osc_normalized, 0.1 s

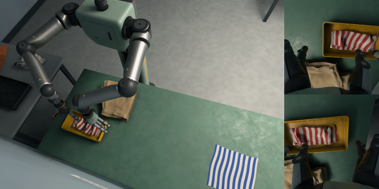R 599 -127 128, 14 0 -99, 8 -100 1, 126, tips 0 -75 145, 23 102 129, 0 73 147, -23 103 129. L 581 75 127, 14 1 -99, 8 -100 0, 126, tips 0 76 145, 23 -103 129, 0 -73 147, -23 -101 131. Base. Camera 764 633 1280, -39 -27 -88, -41 90 -10

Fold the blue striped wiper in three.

[0.001, 0.002, 0.000, 0.000, 0.000, 0.000, -1.00, 0.000, 0.000, 0.000, 0.000, 0.000, 0.000, 0.000, 0.000, 0.000, 0.000, 0.000, 0.000, 0.001, 0.002, -0.001, 0.000, 0.000, 0.000, -1.00, 0.000, 0.000, 0.000, 0.000, 0.000, 0.000, 0.000, 0.000, 0.000, 0.000, 0.000, 0.000, -0.009, 0.072, 0.002]
